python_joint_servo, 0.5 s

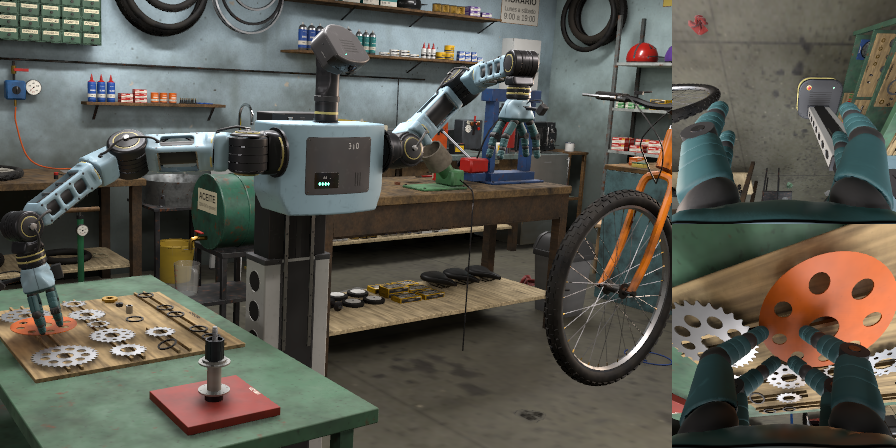R joints 89 125 -123 62 -63 72 -57, 20 -685 60, 6 23 -97, -97 26 0, 31, tips 19 -23 131, 19 23 131, -19 12 128, -19 -12 128. L joints 11 128 10 107 133 -98 109, 352 368 445, 0 0 -100, 0 -100 0, 112, tips 19 66 131, 19 -66 131, -19 -66 131, -19 66 131. Torso joints 719. Base. Camera 1721 -1132 595, -81 57 -17, 57 82 4
right.servo_j([1.554, 2.181, -2.149, 1.075, -1.105, 1.260, -0.991])
right.gripper.move(0.031)
right.move_thumb(0.019, -0.023, 0.131)
right.move_index(0.019, 0.023, 0.131)
right.move_middle(-0.019, 0.012, 0.128)
right.move_ring(-0.019, -0.012, 0.128)
left.servo_j([0.197, 2.240, 0.175, 1.860, 2.323, -1.712, 1.908])
left.gripper.move(0.112)
left.move_thumb(0.019, 0.066, 0.131)
left.move_index(0.019, -0.066, 0.131)
left.move_middle(-0.019, -0.066, 0.131)
left.move_ring(-0.019, 0.066, 0.131)
torso.move(0.719)
base.move(0.000, 0.000, 0.000)

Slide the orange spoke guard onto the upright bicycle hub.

right.servo_j([1.481, 2.192, -2.065, 1.215, -1.107, 1.256, -0.869])
right.gripper.move(0.016)
right.move_thumb(0.019, -0.016, 0.129)
right.move_index(0.019, 0.011, 0.128)
base.move(0.000, 0.000, 0.001)
